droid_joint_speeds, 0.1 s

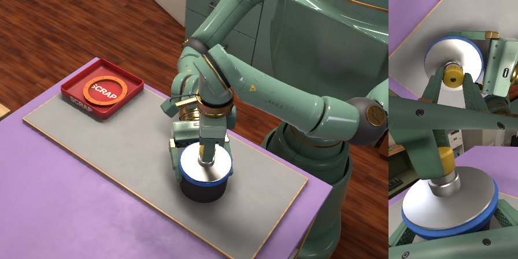R joints 32 23 -32 109 -142 51 -32, 556 -31 55, 57 75 -32, 80 -60 1, 104. L joints 90 -5 -61 61 121 -142 -115, 556 -30 137, 0 -1 -100, -75 -66 1, 33. Torso joints 276. Base. Camera 1065 325 847, -54 -42 -73, -66 75 6

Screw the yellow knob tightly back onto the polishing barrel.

[0.00, 0.00, 0.00, 0.01, -0.01, 0.01, 0.01, 0.15, -0.05, -0.07, 0.13, -0.05, 0.02, -0.23, -1.92, 0.79, -0.003, 0.000, 0.000, 0.00]
